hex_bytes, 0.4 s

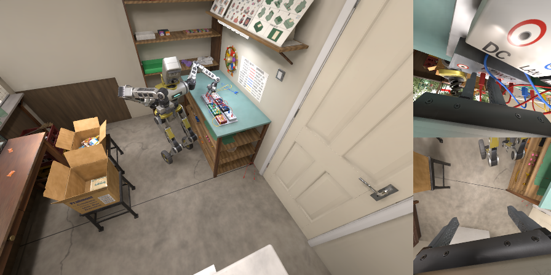R -269 772 895, 0 100 0, 71 0 71, 110. L 28 1021 1599, -54 65 -53, 70 0 -72, 26. Base. Camera 1882, 2 73 68, 100 -2 0

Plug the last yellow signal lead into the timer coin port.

8008008008008008000006B08086B67F2B6B7E8C34800800800
